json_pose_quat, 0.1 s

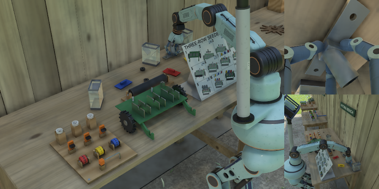R 698 -147 11, 21 0 -98, 98 1 21, 31, tips 0 -22 144, 22 11 145, -21 10 145. Base. Camera -803 1301 1054, 66 -52 -55, -64 -77 -4
{"arm": {"position": [0.698, -0.147, 0.011], "rotation": [0.076, 0.699, 0.707, 0.075], "gripper": 0.031, "thumb": [0.000, -0.022, 0.144], "index": [0.022, 0.011, 0.145], "middle": [-0.021, 0.010, 0.145]}, "base": [0.000, 0.000, 0.000]}

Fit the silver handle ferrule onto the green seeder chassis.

{"arm": {"position": [0.694, -0.142, 0.053], "rotation": [0.078, 0.699, 0.707, 0.076], "gripper": 0.016, "thumb": [0.000, -0.013, 0.140], "index": [0.002, 0.002, 0.136], "middle": [-0.003, 0.003, 0.136]}}
